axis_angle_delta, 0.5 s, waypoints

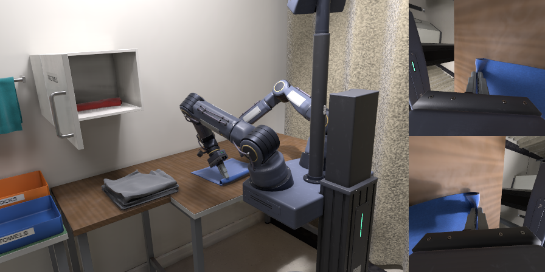R 422 -109 38, -61 -4 -79, -79 -5 61, 4. L 407 103 39, -61 -4 -79, 79 5 -61, 4. Base. Camera -726 942 665, 81 -52 -28, -55 -83 -6

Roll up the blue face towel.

right position: 1.1 0.0 0.3; rotation: -0.07 1.00 0.00 18.9; gripper: 0.6
left position: 1.1 0.1 0.2; rotation: -0.07 1.00 0.00 18.7; gripper: 0.6
base: 0.0 0.0 0.0
